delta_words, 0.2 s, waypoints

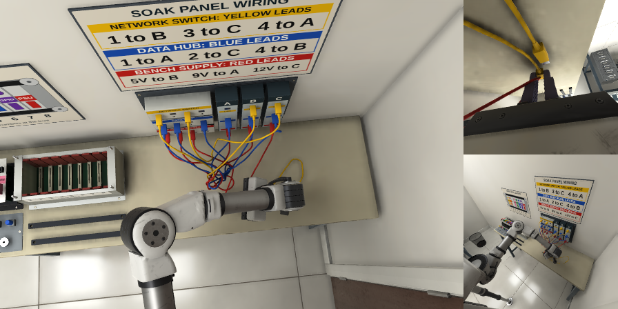R 1 1163 163, -64 77 5, -6 1 -100, 13. Base. Camera 1189, 0 97 25, 100 0 0

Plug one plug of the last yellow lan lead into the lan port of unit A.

R left 6 down 7 near 8 tipnear 1 close 13 B500500500
